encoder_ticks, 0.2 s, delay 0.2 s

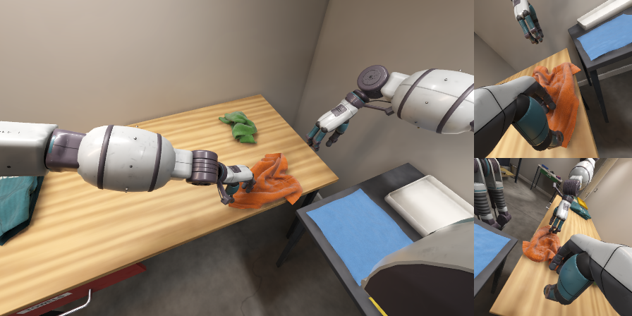R joints 49 80 -43 93 118 -74 -84, 544 -519 968, 1 0 -100, 8 100 0, 36, tips 22 30 153, 30 86 155, 6 86 155. L joints 104 19 -119 112 46 -33 48, 508 -167 867, -1 0 -100, -35 93 0, 53, tips 21 -21 153, 30 -94 154, 6 -94 154. Torso joints 525. Base. Head -20 49. Camera 154 -27 1498, 62 -23 -75, -34 -94 0
2609,2956,1563,3109,3390,1204,1098,36,22,30,153,30,86,155,6,86,155,3226,2267,689,3318,2566,1673,2598,53,21,-21,153,30,-94,154,6,-94,154,525,0,0,2048,1819,2602

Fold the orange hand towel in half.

2609,2956,1563,3109,3390,1205,1098,36,22,29,154,30,86,155,6,87,155,3204,2265,688,3303,2550,1676,2596,53,21,-21,153,29,-94,154,6,-94,154,525,0,0,2048,1820,2602
